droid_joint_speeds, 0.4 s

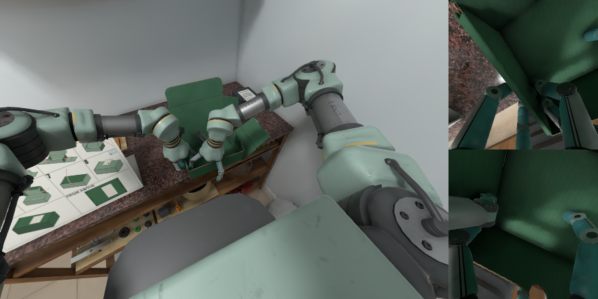R joints 92 37 -116 116 -116 61 -15, 432 -106 845, 4 26 -97, -16 -95 -26, 129, tips 0 -69 147, 69 39 145, -61 35 146. L joints 94 9 -113 93 -108 75 -28, 474 -18 856, 0 -6 -100, 1 -100 6, 7, tips 0 20 144, 6 -4 146, -6 -4 146. Torso joints 363. Base. Head -24 51. Camera 93 -32 1391, 57 -25 -78, -41 -91 0

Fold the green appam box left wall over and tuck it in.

[0.00, 0.00, 0.00, 0.00, 0.00, 0.00, 0.00, 0.16, 0.000, 0.023, 0.005, -0.038, -0.024, 0.013, 0.021, -0.013, 0.005, 0.20, -0.03, 0.05, 0.02, 0.14, 0.19, -0.11, 0.72, 0.000, 0.024, 0.002, 0.050, -0.029, 0.001, -0.050, -0.029, 0.001, 0.000, 0.000, 0.000, 0.000, 0.00, 0.00]
